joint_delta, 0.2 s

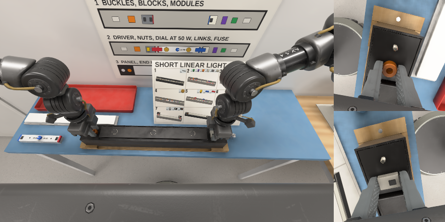R joints 95 25 -116 134 -69 -13 106, 363 -190 948, 0 0 -100, -100 3 0, 32. L joints 96 47 -117 132 -71 -12 81, 375 299 949, 0 0 -100, 100 -3 0, 21. Torso joints 816. Base. Head 0 57. Camera 120 0 1499, 54 0 -84, 0 -100 0

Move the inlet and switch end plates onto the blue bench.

R501500501500500502500487 L500500500500500500500491 B500500500
